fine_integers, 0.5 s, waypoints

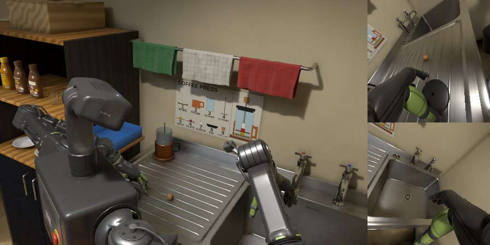R 437 -242 287, 0 0 -100, 100 0 0, 96, tips 15 -12 123, 21 106 124, 4 106 125, -13 107 122, -28 104 102. L 307 337 34, 0 -1 -100, -87 50 0, 96, tips 15 12 123, 24 -105 125, 6 -107 125, -10 -40 67, -21 -39 59. Base. Camera -173 -671 832, 54 74 -40, 82 -57 4
43748,-24194,28726,-22199,-22210,22,9600,1496,-1203,12307,2111,10564,12425,395,10632,12533,-1254,10667,12163,-2815,10435,10223,30724,33711,3375,15736,-27129,101,9600,1483,1247,12282,2363,-10483,12462,608,-10669,12550,-959,-3984,6651,-2101,-3948,5927,0,0,0

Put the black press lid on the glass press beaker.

43769,-24183,28721,-22193,-22203,20,9600,1492,-1200,12307,2112,10562,12425,393,10631,12533,-1256,10666,12164,-2816,10434,10224,30732,33785,1757,15741,-27144,107,9600,1512,1223,12253,2410,-10597,12397,605,-10686,12547,-964,-3976,6651,-2079,-3950,5933,-2,-1,-2
